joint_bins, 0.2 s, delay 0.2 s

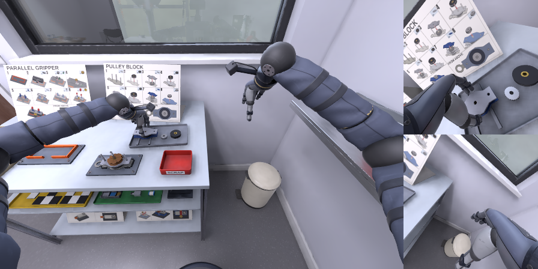R joints 87 29 -64 92 -124 95 -126, 620 -112 203, 0 0 -100, 100 0 0, 96, tips 15 -12 123, 21 106 124, 4 106 125, -13 107 122, -28 104 102. L joints 85 58 -88 91 59 -63 51, 638 341 50, 0 0 -100, -99 -17 0, 58, tips 15 -8 125, 24 -81 125, 7 -81 125, -10 -42 56, -22 -42 51. Torso joints 631. Base. Camera 134 9 490, 74 8 -66, 11 -99 0

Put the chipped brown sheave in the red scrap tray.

129 128 127 127 129 128 128 255 128 128 128 128 128 128 128 128 128 128 128 128 128 128 128 141 152 125 158 136 120 129 201 128 127 128 128 128 128 128 128 128 128 129 132 129 128 130 126 128 128 128
